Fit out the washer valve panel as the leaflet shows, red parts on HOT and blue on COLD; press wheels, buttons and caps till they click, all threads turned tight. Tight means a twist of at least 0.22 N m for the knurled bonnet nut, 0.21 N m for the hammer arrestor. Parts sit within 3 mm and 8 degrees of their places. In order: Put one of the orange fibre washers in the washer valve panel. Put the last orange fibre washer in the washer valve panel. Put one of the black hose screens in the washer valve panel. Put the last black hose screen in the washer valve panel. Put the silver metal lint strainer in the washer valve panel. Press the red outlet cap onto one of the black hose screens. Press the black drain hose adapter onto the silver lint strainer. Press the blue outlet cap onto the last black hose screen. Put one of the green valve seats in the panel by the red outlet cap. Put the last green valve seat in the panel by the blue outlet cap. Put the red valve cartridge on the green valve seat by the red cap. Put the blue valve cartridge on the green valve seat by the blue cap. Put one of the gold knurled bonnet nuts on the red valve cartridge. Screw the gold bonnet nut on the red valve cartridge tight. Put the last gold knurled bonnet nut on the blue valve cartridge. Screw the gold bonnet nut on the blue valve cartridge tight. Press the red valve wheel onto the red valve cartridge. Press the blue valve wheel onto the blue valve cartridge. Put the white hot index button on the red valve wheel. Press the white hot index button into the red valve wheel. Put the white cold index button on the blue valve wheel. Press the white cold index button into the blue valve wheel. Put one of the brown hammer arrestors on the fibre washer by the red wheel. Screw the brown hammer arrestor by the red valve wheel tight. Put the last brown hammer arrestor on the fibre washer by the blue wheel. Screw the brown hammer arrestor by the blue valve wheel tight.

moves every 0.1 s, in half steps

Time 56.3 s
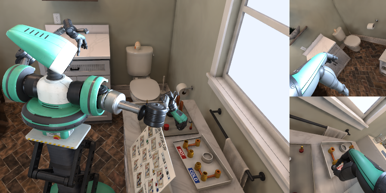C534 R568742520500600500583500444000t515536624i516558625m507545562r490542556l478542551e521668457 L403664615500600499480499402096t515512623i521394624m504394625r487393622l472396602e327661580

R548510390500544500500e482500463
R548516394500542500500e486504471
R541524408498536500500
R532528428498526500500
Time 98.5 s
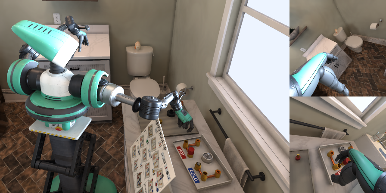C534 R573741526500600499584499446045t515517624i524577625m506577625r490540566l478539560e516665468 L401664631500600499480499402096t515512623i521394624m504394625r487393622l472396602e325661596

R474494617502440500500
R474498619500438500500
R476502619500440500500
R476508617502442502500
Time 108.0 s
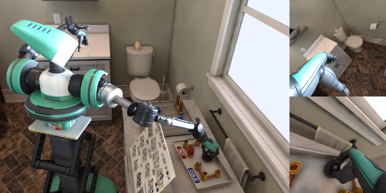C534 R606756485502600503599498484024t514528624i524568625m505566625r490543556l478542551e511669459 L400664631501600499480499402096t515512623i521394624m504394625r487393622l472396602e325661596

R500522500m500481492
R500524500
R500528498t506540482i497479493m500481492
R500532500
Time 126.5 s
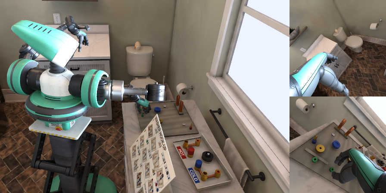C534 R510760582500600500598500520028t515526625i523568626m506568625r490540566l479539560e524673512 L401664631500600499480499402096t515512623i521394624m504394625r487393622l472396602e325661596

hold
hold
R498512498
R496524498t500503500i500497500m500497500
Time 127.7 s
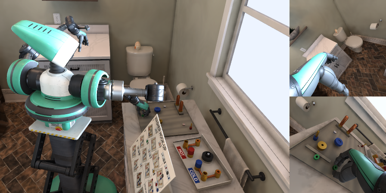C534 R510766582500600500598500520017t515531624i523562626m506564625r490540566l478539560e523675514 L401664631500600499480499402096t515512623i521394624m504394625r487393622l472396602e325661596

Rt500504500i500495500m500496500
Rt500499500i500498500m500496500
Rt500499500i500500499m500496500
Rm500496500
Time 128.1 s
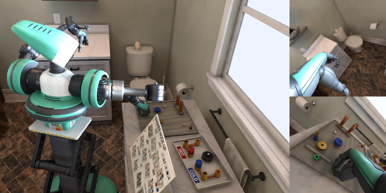C534 R510766582500600500598500520013t515532625i524560626m506559625r490540566l478539560e523675514 L401664631500600499480499402096t515512623i521394624m504394625r487393622l472396602e325661596

Rm500496500
Rm500495500
Rt500505499i500499500m500499499
Rt500508498i499498500m500499499r500500497l501501498
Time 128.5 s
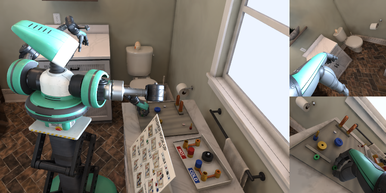C534 R510766582500600500598500520011t515532625i524560625m506555625r490540566l478539560e523675514 L401664631500600499480499402096t515512623i521394624m504394625r487393622l472396602e325661596

Rt500507498m500501499
Ri499497499m500498499l501500497
Rt501505499i500495499r500500497l500500498
Rt501506498i500494498m500496498l500500498
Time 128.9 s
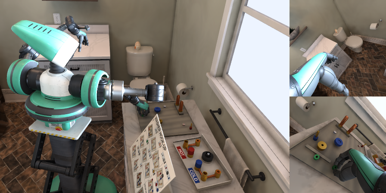C534 R510766582500600500598500520009t515534624i523560625m506556625r490540563l479539557e523675514 L401664631500600499480499402096t515512623i521394624m504394625r487393622l472396602e325661596

Rm500497499r500500497l500500498
Rt501508498r500500497l501501498
R500496498l501501498
R509480488500502500500r500501497l500501498
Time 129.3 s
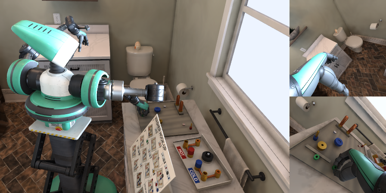C534 R510765582500600500598500520007t514535624i524560625m506554624r491540560l479540554e523675513 L401664631500600499480499402096t515512623i521394624m504394625r487393622l472396602e325661596

R523464477500506500500
R542452456500516500500t502507498i498494498l500500498
R559448435500526500500r499501498l500501498
R568452423500534500500t502508498i498493498
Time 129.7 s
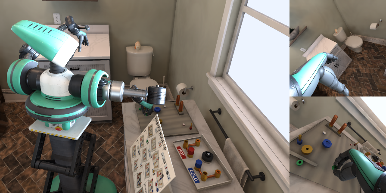C534 R518756573500600500600500509007t514535624i524560625m506554624r490541557l479541552e525671500 L401664631500600499480499402096t515512623i521394624m504394625r487393622l472396602e325661596

R572460419498538500500t502509498m500498500r499501499
R574466417498540500500t500506498i500498500m500498499r500502499
R574470415500542500500t500504499i500499500m500497499
R559478431500534500500t499498502i501500501m500498501r500498510l501497508
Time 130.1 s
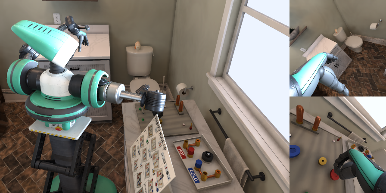C534 R532749557500600500598500483000t516543622i523554624m506552624r490543556l478542551e522667482 L401664631500600499480499402096t515512623i521394624m504394625r487393622l472396602e325661596

R530490465i501499502
R506498492498504500500t499499502i501499501
Rt500502500i500496500
Rt500503499i500498499m500498499
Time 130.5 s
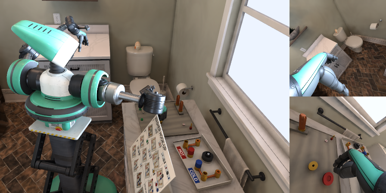C534 R538747550499600500596501471000t515541624i524553625m506551625r490540566l479539559e521666478 L401664631500600499480499402096t515512623i521394624m504394625r487393622l472396602e325661596

Rt500508497i499496498m499495498r500500498l500501498
Rt500505498i499498499m499496499l501500498
R496492502t500501499i500502500m500501499r500500498
R492484506t500489501i501512501m501513501r500500501l501500500
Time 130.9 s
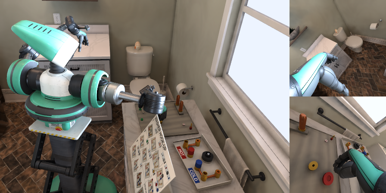C534 R538746550499600500596500471000t515542624i523552625m506550625r490540564l479539557e521666479 L401664631500600499480499402096t515512623i521394624m504394625r487393622l472396602e325661596

R479480513500502500500t500479501i501520501m501522501r500500502l500500502
R467484522500506500500t500477501i500520501m500522501
R456490532500508500500i499513500
R448496538500510500500
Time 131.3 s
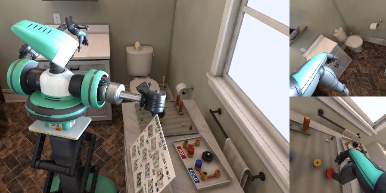C534 R531743554500600500595500468038t515521625i524573626m506573626r490540566l479539559e522667484 L401664631500600499480499402096t515512623i521394624m504394625r487393622l472396602e325661596

R444504539500510500500
R442510541500510500500
R446516539500510500500
R450520536500510500500
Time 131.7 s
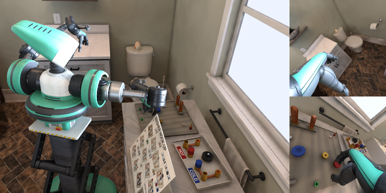C534 R519745563500600500592500461042t515518624i523575626m506575626r490540566l479539559e525669499 L401664631500600499480499402096t515512623i521394624m504394625r487393622l472396602e325661596

R456524530500510500500
R463526526500508500500
R471526521500506500500
R479524515500504500500
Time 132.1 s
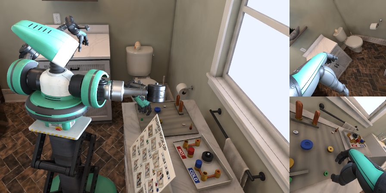C534 R510751569500600500589500455042t515518624i523575626m506575626r490540566l479539559e524673511 L401664631500600499480499402096t515512623i521394624m504394625r487393622l472396602e325661596

R488520509
R494518504500502500500
R496512502e500496510
hold
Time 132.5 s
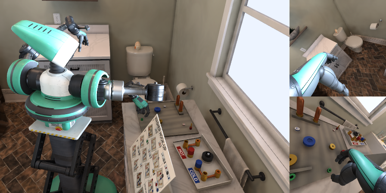C534 R508755571500600500589500454042t515518624i523575626m506575626r490540566l479539559e523674515 L401664631500600499480499402096t515512623i521394624m504394625r487393622l472396602e325661596

hold
hold
R502494506500490500500t500505500i500495500m500495500
R502492510500480500500t500506500i500494500m500494500
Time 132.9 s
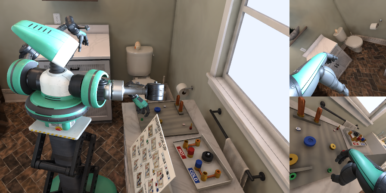C534 R509754571500600500590500456041t515519625i523574626m506574626r490540566l479539559e523673515 L401664631500600499480499402096t515512623i521394624m504394625r487393622l472396602e325661596

R500506504500474500500t500506500i500494500m500494500
R498524496500470500500t500502499i500498499m500498499
R498528494500474500500t500507499i500496499m500496499r500500499l500500499
R498522496500482500500t499500500i500499500m500499500r500500501l500501500
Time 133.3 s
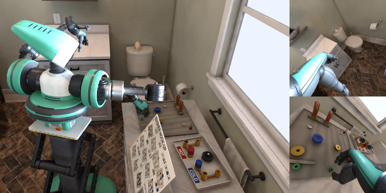C534 R509758571500600499597500475029t516525624i523568625m506568625r490540566l479539559e523674513 L401664631500600499480499402096t515512623i521394624m504394625r487393622l472396602e325661596

R498512498t500504500i500497500m500497500r500500499
R498504498500498500500t500498500i500501500m500501500r500500501l500500501
Rt500499500
hold
R500502500
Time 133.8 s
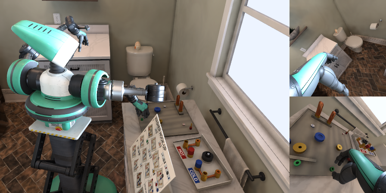C534 R508760571500600500598500479027t515526624i523568625m506568625r490540566l478539560e523674512 L401664631500600499480499402096t515512623i521394624m504394625r487393622l472396602e325661596

R500514500
R500526500t500502500i500499500m500498500
R500528500i500501500m500499500r500500499
R502522498t500506499i500498500m500497499r500500498l501500498
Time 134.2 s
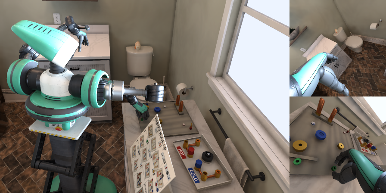C534 R508764571500600499598500479026t515527624i523567625m506567625r490540566l478539560e523676514 L401664631500600499480499402096t515512623i521394624m504394625r487393622l472396602e325661596

R500512500t500499500i500500501m500501500r500500499l501500500
Rt500503500i500499500m500498500l500500499
Rt500499501i500499500m500499501r500500501l500500501
Rt500501500m500499500
Rt500505499i500496499m500498499r500500499l500500499
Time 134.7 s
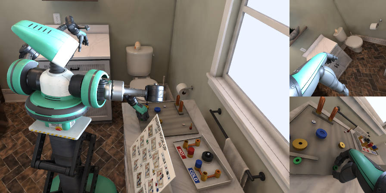C534 R508766571500600500598500479022t515529624i523566625m506565625r490540566l479539559e523677515 L401664631500600499480499402096t515512623i521394624m504394625r487393622l472396602e325661596

Rt500504500i500496500m500495500r500500501l501500500
Rm500496500
Rt500502501i500497501m500496501r500500501l500500501
Rt500503500i500496500m500496500
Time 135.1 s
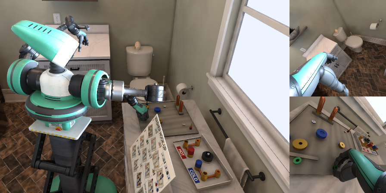C534 R508766571500600500598500479014t515533624i523562625m506561625r490540566l479539559e523676515 L401664631500600499480499402096t515512623i521394624m504394625r487393622l472396602e325661596

Rt500504500i500495500m500495500
Rt500502500i500495500m500495500
Rt500503499i500499499m500499499
Rt500507498i500498499m500498499r500500498l500500498
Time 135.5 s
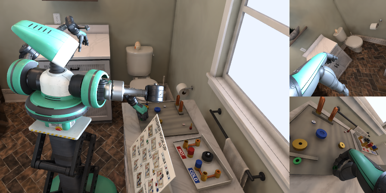C534 R508766571500600500598500479010t515533625i524559626m506558626r490540566l478539560e523676515 L401664631500600499480499402096t515512623i521394624m504394625r487393622l472396602e325661596

Rt501512496i499497498m500497497r500500497l501500497
Ri499495498m500495497r500500497
Rt501511496i499494498m499494497r500500497l501501497
Rr500500497
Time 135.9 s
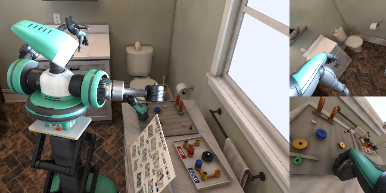C534 R508766571500600500598500479008t516536624i524559625m506558625r490540563l479539557e523676515 L401664631500600499480499402096t515512623i521394624m504394625r487393622l472396602e325661596

Rr500500497l501501498
Rt500510497m500495498r500500497l500500498
hold
R502496498r500501497l500500498
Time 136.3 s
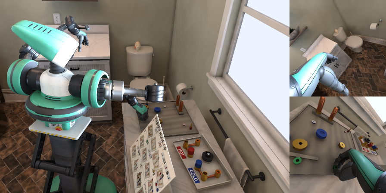C534 R508766571500600500598500479008t515536624i524559625m506558625r490540560l479540554e523676515 L401664631500600499480499402096t515512623i521394624m504394625r487393622l472396602e325661596

R512480491
R529462479
R552452458500506500500r499501498l500501498
R571450439500514500500
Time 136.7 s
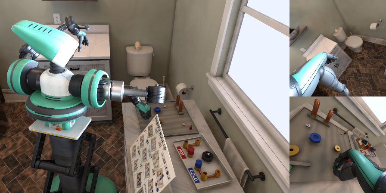C534 R515759566500600499597499477008t515536624i524559625m506558625r490541558l479540552e524673505 L401664632500600499480499402096t515512623i521394624m504394625r487393622l472396602e325661596

R582454428500522500500
R586462422500530500500r500502499l500501499
R586468420500534500500
R586472420500536500500e484488423
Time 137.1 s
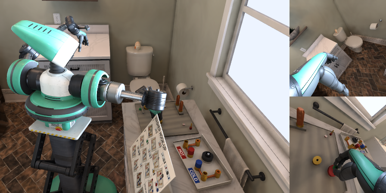C534 R533750550500600500590500457008t515536624i524559625m506558625r490543556l478542551e523667484 L401664631500600499480499402096t515512623i521394624m504394625r487393622l472396602e325661596

R586476420500538500500
R586478418500538500500
R588482416498536500500
R588484418498536500500
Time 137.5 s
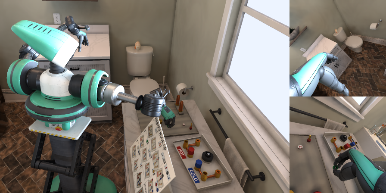C534 R552745531499600500575501434008t515536624i524559625m506558625r490543556l478542550e518665471 L401664631500600499480499402096t515512623i521394624m504394625r487393622l472396602e325661596

R588488418498534498500
R586494420500530498500e489502479
R576506430500520498500
R561514443500510500500
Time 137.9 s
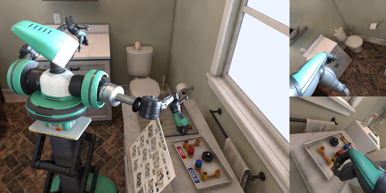C534 R571745514499600500559501419008t515536624i524559625m506558625r490543556l478542550e516664467 L401664631500600499480499402096t515512623i521394624m504394625r487393622l472396602e325661596

R540522462
R521526481
R508516492
hold
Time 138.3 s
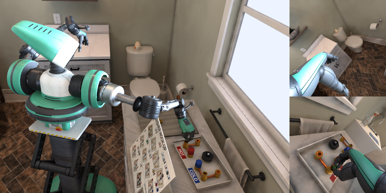C534 R577749509499600500557501418008t515536624i524559625m506558625r490543556l478542550e516664467 L401664631500600499480499402096t515512623i521394624m504394625r487393622l472396602e325661596

R498500500
hold
hold
hold
R500502502
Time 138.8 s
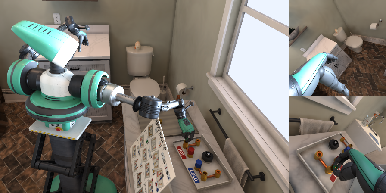C534 R577749509499600500558500418008t515536624i524559625m506558625r490543556l478542550e516664467 L401664631500600499480499402096t515512623i521394624m504394625r487393622l472396602e325661596

R498506502
R498510500
R500510500
R500510500
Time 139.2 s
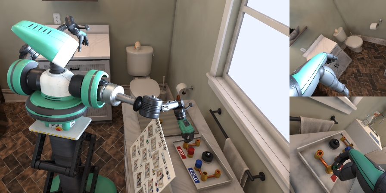C534 R576751509499600500558500418008t515536624i524559625m506558625r490543556l478542550e516664468 L401664631500600499480499402096t515512623i521394624m504394625r487393622l472396602e325661596

R500510500
R500508498t501505498i499497499m500498499
Rt501500500i500499500m500499500
Rt500499500i500501500m500501500
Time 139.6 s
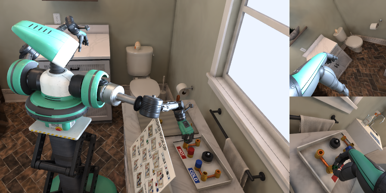C534 R577753509500600500558500418009t516535624i524559625m506558625r490543556l478542550e517665469 L401664631500600499480499402096t515512623i521394624m504394625r487393622l472396602e325661596

Rt500499500i500502500m500502500
Rt500499500i500503500m500503500
Rt500498500i500503500m500503500
Rt500495500i500505500m500506500r500499504l500499503
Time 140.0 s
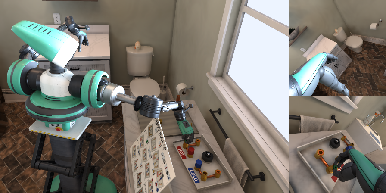C534 R576753509499600500558500418013t516533624i524562625m506561625r490543556l478542550e517665469 L401664631500600499480499402096t515512623i521394624m504394625r487393622l472396602e325661596

hold
Rt500496500r500498507l501498506
Rl500499503
Rr500500503
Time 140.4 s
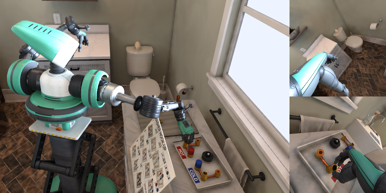C534 R576753509499600500558500418023t515528624i524566625m506566625r490541562l478540556e517665469 L401664631500600499480499402096t515512623i521394624m504394625r487393622l472396602e325661596

Rr500500502l500500502
Rr500500502
Rr500499503
Rl501500502
R500492500
R500478500
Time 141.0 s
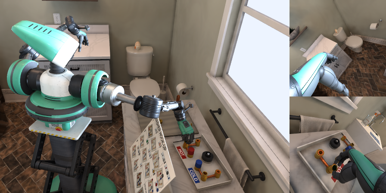C534 R576752509499600500558500418023t515528624i524566625m506566625r490540566l479540559e517664469 L401664631500600499480499402096t515512623i521394624m504394625r487393622l472396602e325661596

R500472500l500499501
R500474500
R500482502
R500490502
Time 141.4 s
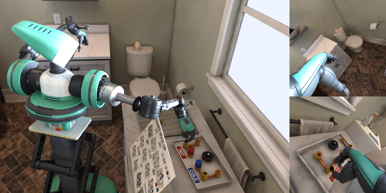C534 R577747509500600500558500418023t515528624i524566625m506566625r490540566l478539560e516664467 L401664631500600499480499402096t515512623i521394624m504394625r487393622l472396602e325661596

hold
R500500498
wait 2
Ri500501500
Rt499495501i499506502m500497498
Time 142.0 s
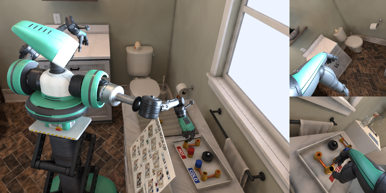C534 R577747509499600500558500418023t515528624i524566625m506566625r490540566l478539560e516664467 L401664631500600499480499402096t515512623i521394624m504394625r487393622l472396602e325661596

Rt499484502i497519503m499485486
Rt499470501i496531501m499477467
Rt500466498i493532497m500483461
Rt501474497i494522496m501494466
